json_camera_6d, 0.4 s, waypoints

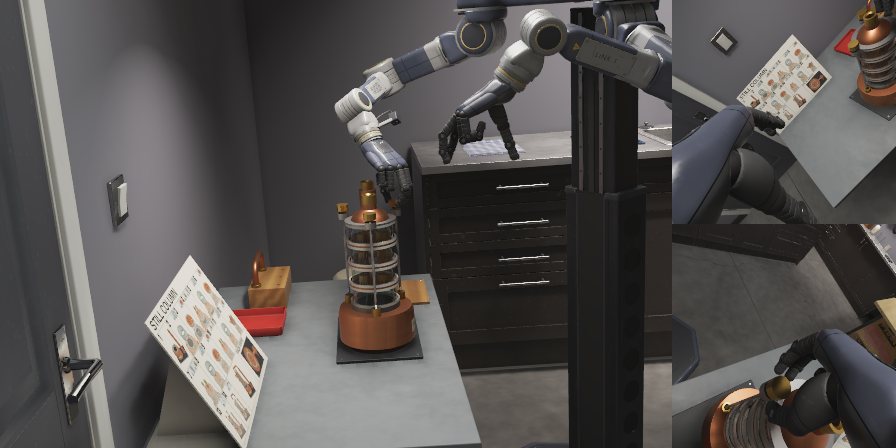R 135 -59 1906, 7 97 25, 59 16 -79, 32, tips 15 24 124, 23 70 125, 6 71 126, -10 40 66, -22 39 59. L 258 -124 1481, 8 97 24, 96 0 -29, 96, tips 15 12 123, 24 -106 124, 6 -106 125, -10 -41 66, -21 -39 60. Base. Camera 753, -8 -97 -24
{"right": {"position": [0.135, -0.059, 1.906], "rotation": [0.807, -0.204, 0.555, 0.586, 0.158, -0.794], "gripper": 0.032, "thumb": [0.015, 0.024, 0.124], "index": [0.023, 0.070, 0.125], "middle": [0.006, 0.071, 0.126], "ring": [-0.010, 0.040, 0.066], "little": [-0.022, 0.039, 0.059]}, "left": {"position": [0.258, -0.124, 1.481], "rotation": [0.277, -0.256, 0.926, 0.958, -0.005, -0.287], "gripper": 0.096, "thumb": [0.015, 0.012, 0.123], "index": [0.024, -0.106, 0.124], "middle": [0.006, -0.106, 0.125], "ring": [-0.010, -0.041, 0.066], "little": [-0.021, -0.039, 0.060]}, "base": [0.000, 0.000, 0.000]}

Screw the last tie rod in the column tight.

{"right": {"position": [0.135, -0.059, 1.905], "rotation": [0.056, -0.249, 0.967, 0.995, -0.061, -0.073], "gripper": 0.032, "thumb": [0.015, 0.024, 0.124], "index": [0.023, 0.071, 0.125], "middle": [0.006, 0.070, 0.125], "ring": [-0.010, 0.040, 0.065], "little": [-0.021, 0.039, 0.059]}, "left": {"position": [0.258, -0.123, 1.481], "rotation": [0.277, -0.257, 0.926, 0.958, -0.005, -0.288], "gripper": 0.096, "thumb": [0.015, 0.012, 0.122], "index": [0.024, -0.107, 0.124], "middle": [0.006, -0.106, 0.125], "ring": [-0.010, -0.041, 0.065], "little": [-0.021, -0.039, 0.060]}, "base": [0.000, 0.000, 0.000]}
